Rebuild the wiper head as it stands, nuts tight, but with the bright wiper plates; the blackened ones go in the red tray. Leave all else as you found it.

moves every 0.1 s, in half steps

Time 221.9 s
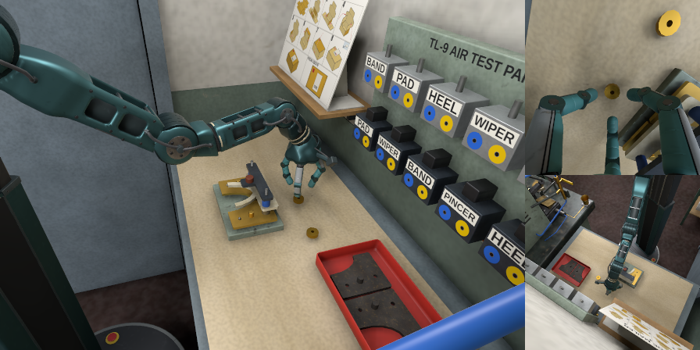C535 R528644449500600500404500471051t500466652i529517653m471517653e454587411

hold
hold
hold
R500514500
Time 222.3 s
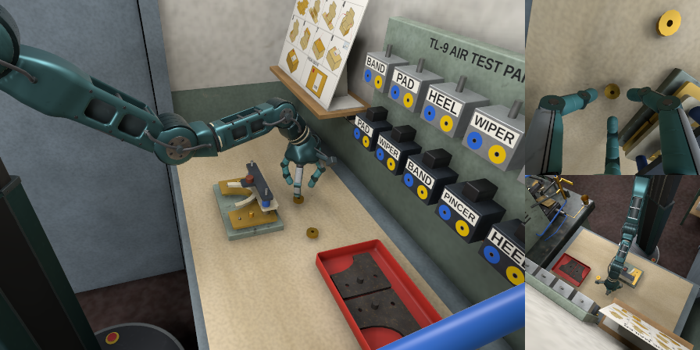C535 R528644449500600500404500471051t500466652i529517653m471517653e454587411

R500530500
R500540500
R500540500
R500534500
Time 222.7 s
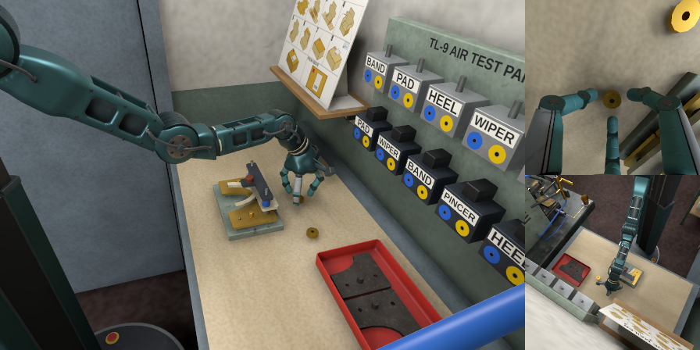C535 R528653449500600500404500471051t500466652i529517653m471517653e454586411

R500524500
R498512501
R498504501
hold
hold
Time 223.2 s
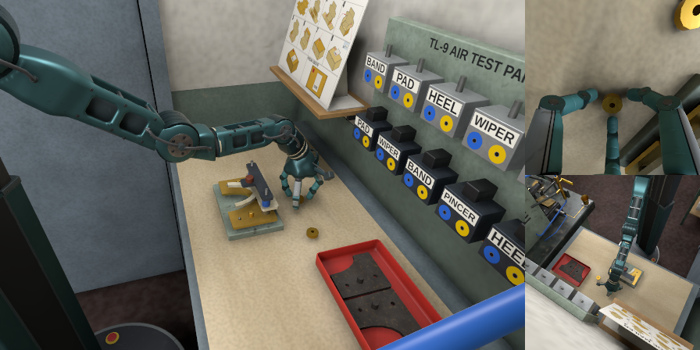C535 R528655449500600500404500471051t500466652i529517653m471517653e454586412

Rt500502500i497499500m503498500
Rt500508500i493496500m508495500
Rt500511500i489494500m511494500
Rt500511500i494497500m505497500
Rt500505500i495497500m505497500
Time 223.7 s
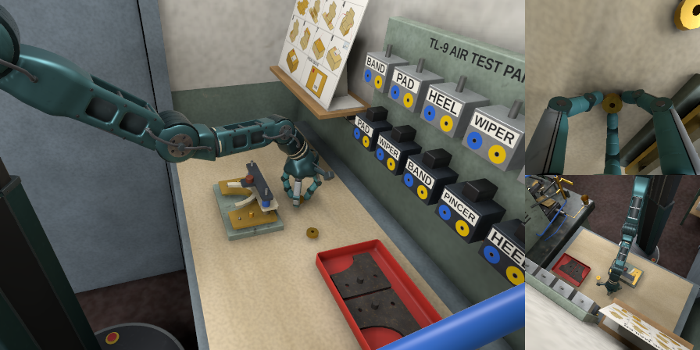C535 R528655449500600500404500471031t500476652i521512653m479512653e454586412

Rt500500499i498499499m503498499
Rt500504498i492496497m508495497
Rt500508497i488493494m513493494
R500496500t500510496i485492493m515491492
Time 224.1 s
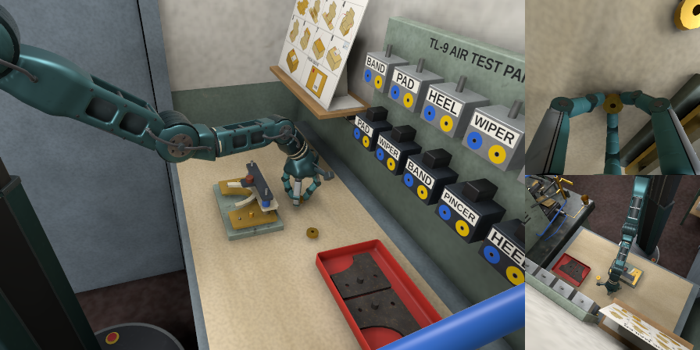C535 R528655449500600500404500471026t500479651i519511652m482511652e454586412

R500480500m514492493
R496462501
R484444506500498500500
R471436509500496500500
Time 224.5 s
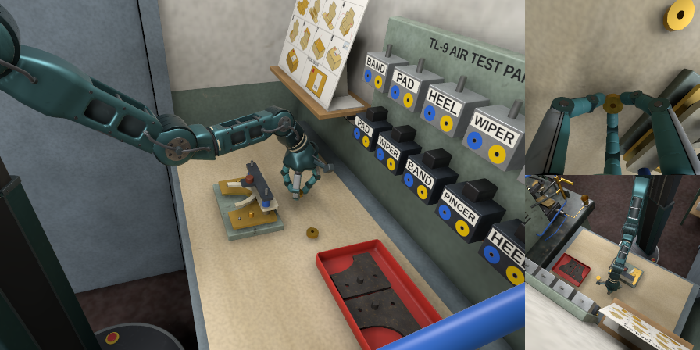C535 R526648449500600500404501471025t500479651i519511652m482510652e452588411

R455438515500494500500
R439440521500494500500
R429440525500494503500
R424436529500492503500
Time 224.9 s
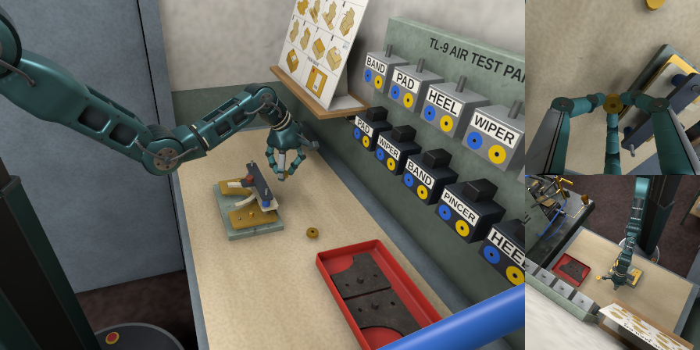C535 R514634453501600501406501467025t500479651i519511652m482510652e444594411

R424436529498492501500
R426442525498492501500
R435460523498494501500
R446482520498494501500
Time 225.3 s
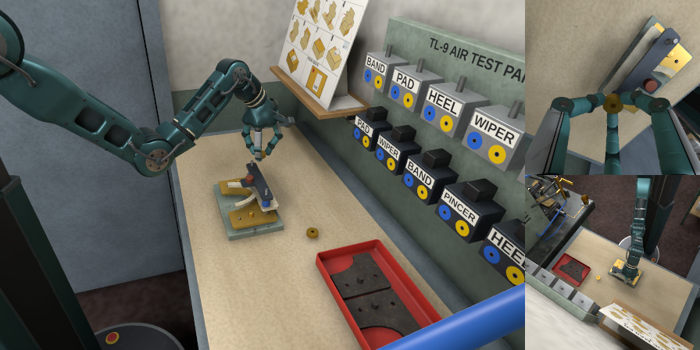C535 R498622459501600500408501461025t500479651i519511652m482510652e438597414

R466508513
R488524505501498502500
R497520500
R500508500
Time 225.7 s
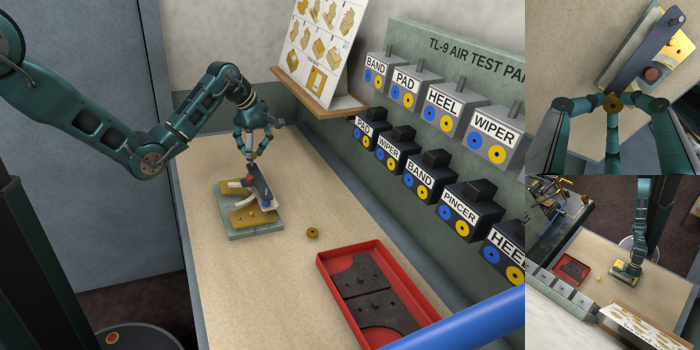C535 R494625460500600500409500459025t500479651i519511652m482510652e435599413

hold
hold
R500498500
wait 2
R500502500
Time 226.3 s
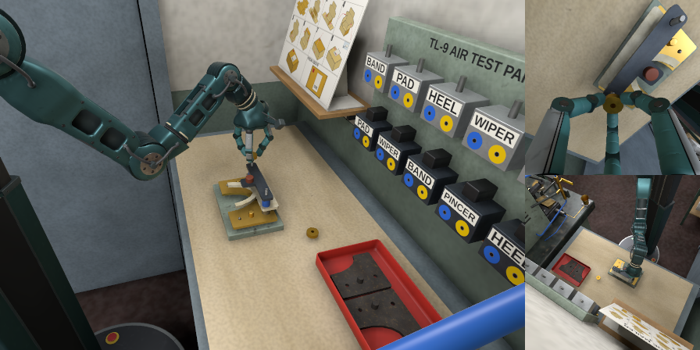C535 R494625460500600500409500459025t500479651i519511652m482510652e435599413

R501506502m514494494
R501510502m514494494
R500510500m514494494
R499508498m514494493
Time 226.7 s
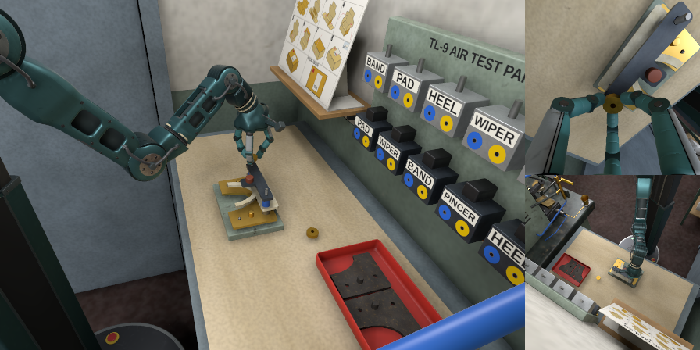C535 R494627461500600500409500459025t500479651i519511652m482510652e434599413

R499508498m514494493
Rm514494493
R500502500m514494494
Rm514494494
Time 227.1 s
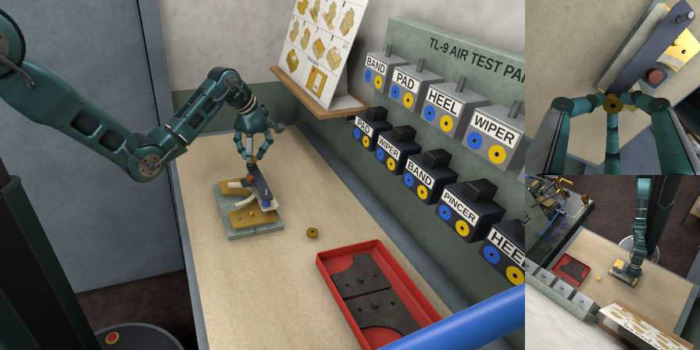C535 R494628461500600500409500460025t500479651i519511652m482510652e434600413

Rm514494494
Rm514494493
R500504500m514494493
R500510500i485492493m514494493
R500512500i485492493m514494494
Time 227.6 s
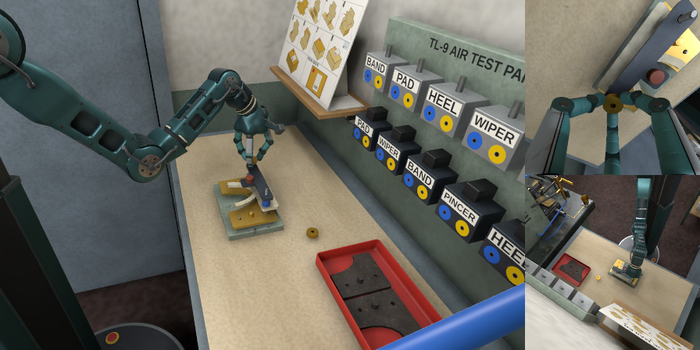C535 R494630461500600500409500459025t500479651i519511652m482510652e434600412

R500508500500508500500i485492493m514494494
R500504500500546500500i485492493m514494494
R499502498500586500500i485493493m514494493
R500502500498606501500i486493493m514494493
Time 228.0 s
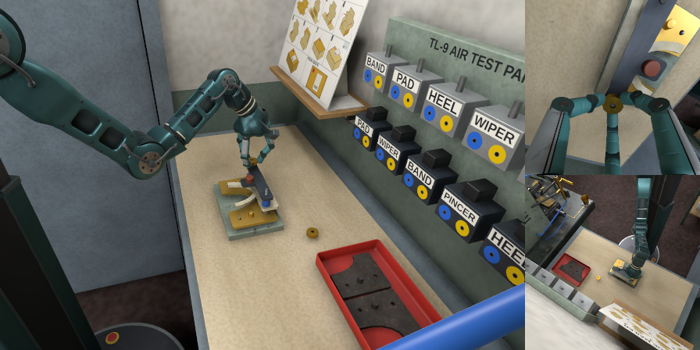C535 R494630460500600501400500492025t500479651i518511652m482510652e434599415

R498504501498610501500i486493493m514494493
R498502501499610498500m514494494
R500502500499602498500i486493493m514495494
R500502500500564500500m514495494
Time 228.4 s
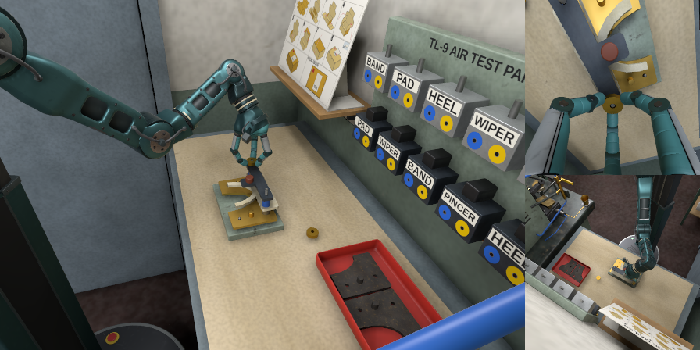C535 R494631460501600500425500566025t500479651i518511652m482510652e438590424

Rm514495494
Rm514495494
R498502501498500501500m514495494
Rm514495494
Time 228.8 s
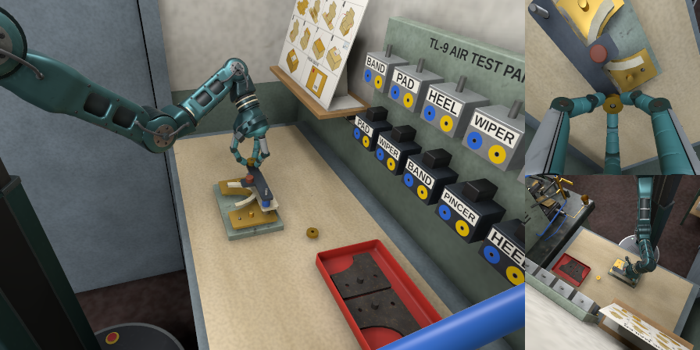C535 R494630460501600500432501574025t500479651i518511652m482510652e439589426

Rm514495494
R500500500500500500500m514495494
Rm514495494
Rm514495494
Rm514495494
R500500500m514495494
Rm514495494
Rm514495494
Rm514495494
Rt500508497i487493494m514495494
R500500500500498500500t500504499i493497498m507498498
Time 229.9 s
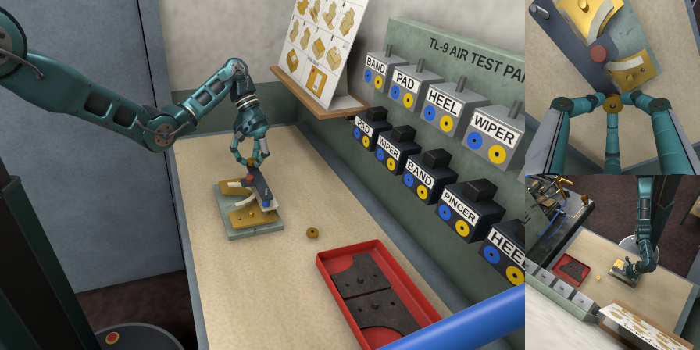C535 R494630460501600500433501574025t500479651i518511652m482510652e439589426

R498500501500496500500t500499500i500500501m500500501
R497500500501490502500i501500500m499500500
R499498498501482502500t500499499i501501499m499501499
R499498498500458500500t500498499i502501499m498501499
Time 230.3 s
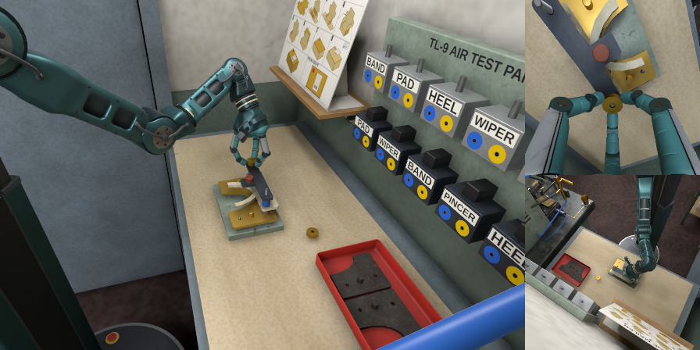C535 R494630460500600500427500568029t500477651i520511652m480511653e439590425

R500498500500422500500t500497500i503502500m498501499
R499498498500402500500t500492501i507504500m491505500
R500498497502396499500m492504500
R500500497502396499500t500495501i505503500
